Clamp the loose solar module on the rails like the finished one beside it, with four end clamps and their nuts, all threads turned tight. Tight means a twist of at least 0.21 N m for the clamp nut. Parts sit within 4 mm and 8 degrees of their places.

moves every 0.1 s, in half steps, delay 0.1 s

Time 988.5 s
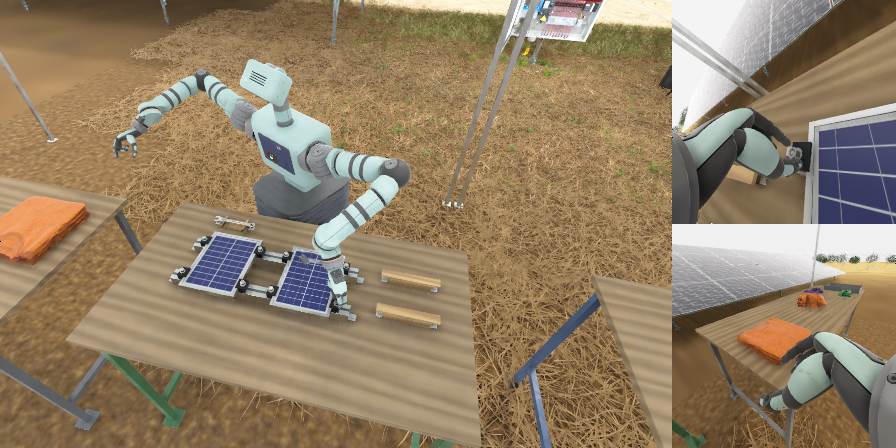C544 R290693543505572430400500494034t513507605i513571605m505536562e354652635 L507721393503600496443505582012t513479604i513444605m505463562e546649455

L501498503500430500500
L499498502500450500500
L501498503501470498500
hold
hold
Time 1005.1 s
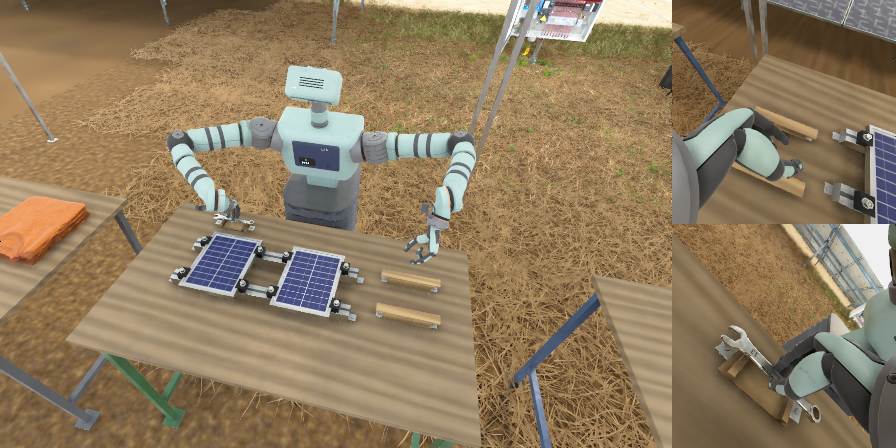C544 R404730494500600500521500598009t513527604i517549605m504549605e360666525 L561693417427568502458453578015t513480604i513441605m505463562e611648505

R502436501i500491497
R506444497500506500500
R512456491500512500500
R519472481500520500500
R529488472500526500500
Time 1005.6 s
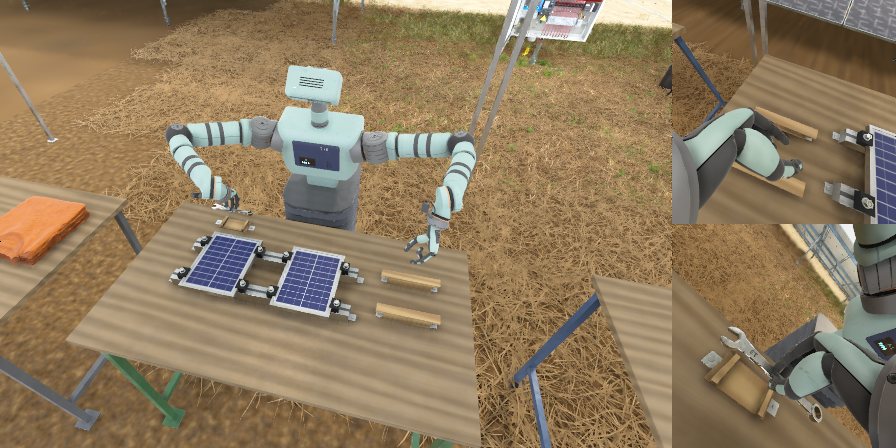C544 R406717492500600500528501596009t513528604i518549605m503549605e360660526 L562693417427568501458453578015t513480604i513441605m505463562e611648505

R531496469500528500500
R529498472500528500500
R523498483500522500500
R515498490498514499500
R506498497
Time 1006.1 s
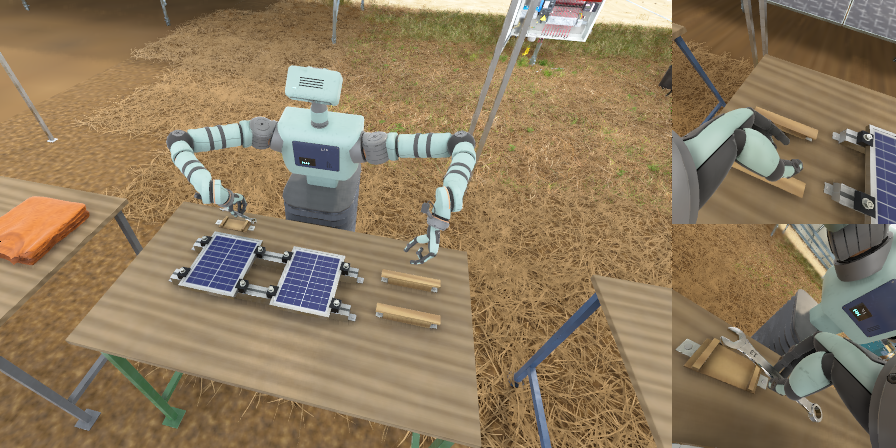C544 R413716485499600500549500587009t513528604i518549605m503549605e362663521 L562693417427568502458453578015t513480604i513441605m505463562e611648505

hold
R499496502
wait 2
B500500501
B502502508
B504506520
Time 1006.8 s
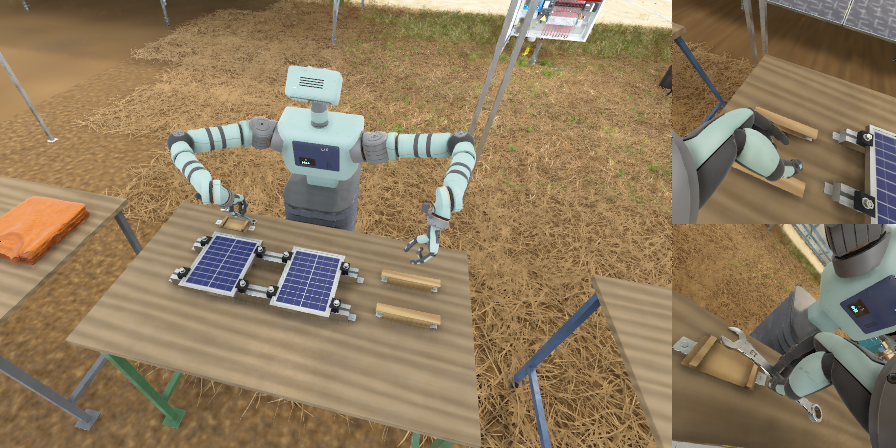C544 R414716484500600500550500587009t513528604i518549605m503549605e362663520 L562693417427568501458453578015t513480604i513441605m505463562e611648505

B507511535
B509516548
B511519558
B513521566
B514522570
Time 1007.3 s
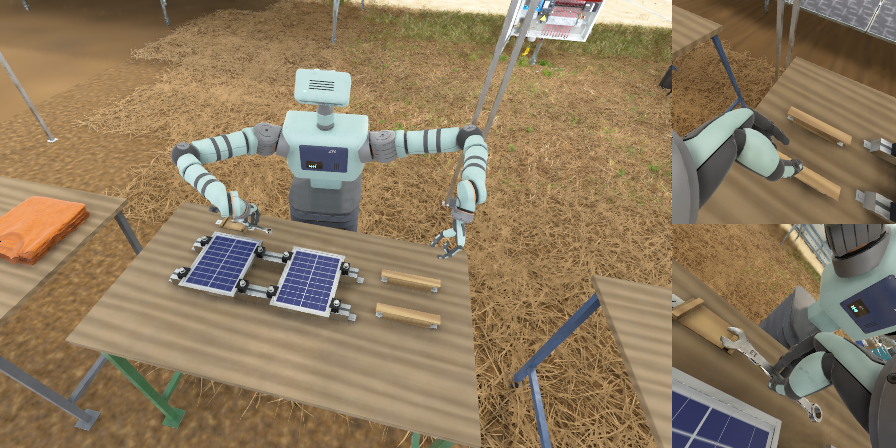C544 R435716466500600500535500594009t513528604i518549605m503549605e382663489 L593693425428568489445453569015t513480604i513441605m505463562e628648523

B513523572
B513523570
B512521565
B511518557
B509515547
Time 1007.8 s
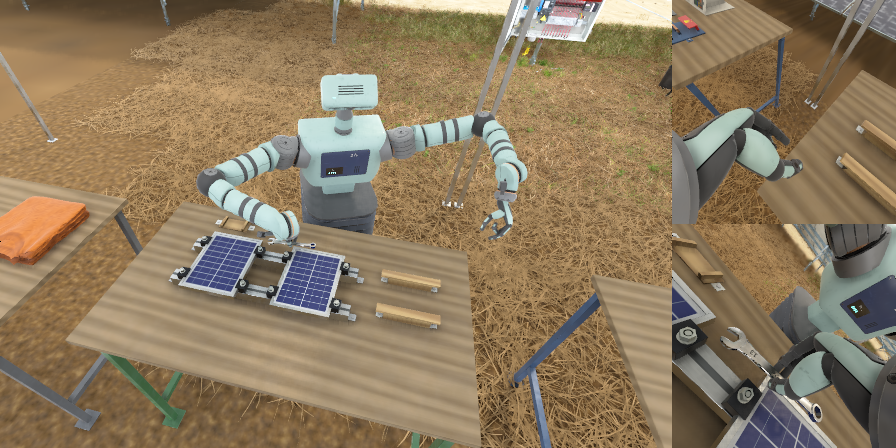C544 R471716448500600500511500599009t513528604i518549605m503549605e409663461 L633693445432568472430453554015t513480604i513441605m505463562e643648546

B507511535
B504506520
hold
hold
hold
